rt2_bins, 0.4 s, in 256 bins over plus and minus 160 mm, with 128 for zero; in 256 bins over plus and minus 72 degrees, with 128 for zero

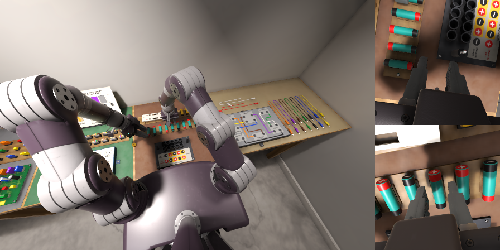R 461 -9 44, -1 -1 -100, 2 -100 1, 30. L 369 140 144, 0 -48 -88, -100 -1 1, 29. Base. Camera 9 -14 738, 51 -11 -85, -22 -98 0

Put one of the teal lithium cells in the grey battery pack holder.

0 127 128 114 128 128 128 174 128 128 128 128 128 128 176 128 128 128
